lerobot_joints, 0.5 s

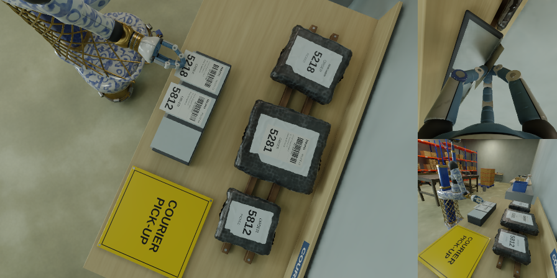R joints 49 52 22 133 -29 -74 -16, 577 -148 924, 99 -3 -17, 17 -1 99, 0, tips 0 -7 146, 5 3 146, -4 3 146. Torso joints 535. Base. Camera 798 -484 1962, -3 12 -99, 93 36 1
{"j1.pos": 49.0, "j2.pos": 51.6, "j3.pos": 21.8, "j4.pos": 133.0, "j5.pos": -29.5, "j6.pos": -73.5, "j7.pos": -16.1, "grip.pos": 0, "thumb_x.pos": 0.0, "thumb_y.pos": -6.6, "thumb_z.pos": 145.7, "index_x.pos": 5.3, "index_y.pos": 3.4, "index_z.pos": 145.7, "middle_x.pos": -4.4, "middle_y.pos": 3.4, "middle_z.pos": 145.7, "t1.pos": 534.9, "forward.pos": 0.0, "left.pos": 0.0, "turn_left.pos": 0.0}

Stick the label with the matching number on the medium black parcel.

{"j1.pos": 48.9, "j2.pos": 52.0, "j3.pos": 21.6, "j4.pos": 132.9, "j5.pos": -29.6, "j6.pos": -74.1, "j7.pos": -16.7, "grip.pos": 30, "thumb_x.pos": 0.0, "thumb_y.pos": 21.8, "thumb_z.pos": 124.0, "index_x.pos": -28.5, "index_y.pos": -16.2, "index_z.pos": 112.0, "middle_x.pos": 28.9, "middle_y.pos": -16.7, "middle_z.pos": 110.3, "t1.pos": 534.9, "forward.pos": 0.0, "left.pos": 0.0, "turn_left.pos": 0.0}
